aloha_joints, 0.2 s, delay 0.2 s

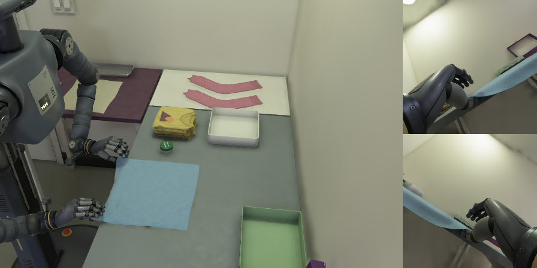R joints -22 38 -60 96 -125 -71 135, 277 -127 21, 89 21 -41, 40 12 91, 32, tips 16 23 125, 21 70 125, 4 70 125, -13 70 122, -27 74 109. L joints -1 46 -90 97 -109 -88 131, 277 157 22, 89 -21 -41, -40 11 -91, 33, tips 15 -22 124, 21 -70 125, 4 -69 126, -13 -69 122, -27 -72 109. Torso joints 762. Base. Camera 718 -981 1042, -9 79 -60, 99 12 1
[-0.012, 0.811, -1.566, 1.690, -1.902, -1.531, 2.278, 0.34, 0.015, -0.022, 0.124, 0.021, -0.070, 0.125, 0.004, -0.069, 0.126, -0.013, -0.069, 0.122, -0.027, -0.072, 0.109, -0.378, 0.665, -1.048, 1.682, -2.189, -1.236, 2.355, 0.33, 0.016, 0.023, 0.125, 0.021, 0.070, 0.125, 0.004, 0.070, 0.125, -0.013, 0.070, 0.122, -0.027, 0.074, 0.109, 0.762, 0.000, 0.000, 0.000]

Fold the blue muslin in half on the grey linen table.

[-0.014, 0.816, -1.566, 1.694, -1.884, -1.516, 2.282, 0.20, 0.015, -0.028, 0.124, 0.021, -0.062, 0.125, 0.004, -0.060, 0.126, -0.013, -0.060, 0.122, -0.028, -0.064, 0.109, -0.382, 0.668, -1.047, 1.683, -2.176, -1.224, 2.355, 0.18, 0.015, 0.030, 0.125, 0.021, 0.062, 0.125, 0.004, 0.062, 0.125, -0.013, 0.062, 0.122, -0.027, 0.067, 0.109, 0.762, 0.000, 0.000, 0.000]
